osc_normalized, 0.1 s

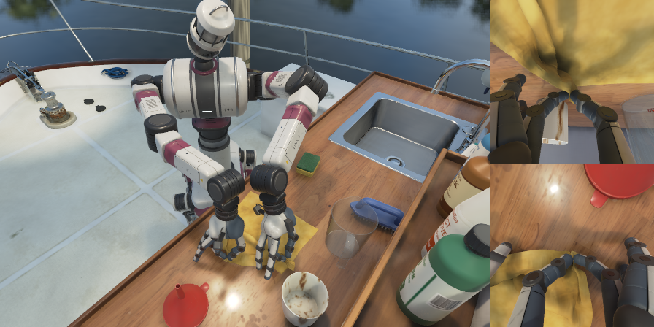R 757 59 18, 26 -4 -97, -18 -98 -1, 0, tips 0 -8 144, 23 85 142, 0 9 145, -23 85 142. L 776 221 39, 37 20 -91, -53 85 -3, 0, tips 0 6 146, 23 -77 145, 0 -11 148, -23 -83 143. Camera 1166 85 762, -72 5 -69, 7 100 0

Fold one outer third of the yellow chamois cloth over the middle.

[-0.006, -0.007, 0.028, 0.000, 0.000, 0.000, 1.00, 0.000, 0.000, 0.000, 0.000, 0.000, 0.000, 0.000, 0.000, 0.000, 0.000, 0.000, 0.000, 0.034, -0.023, 0.017, -0.026, -0.010, -0.006, 0.99, 0.000, 0.000, 0.000, 0.000, 0.000, 0.000, 0.000, 0.000, 0.000, 0.000, 0.000, 0.000]
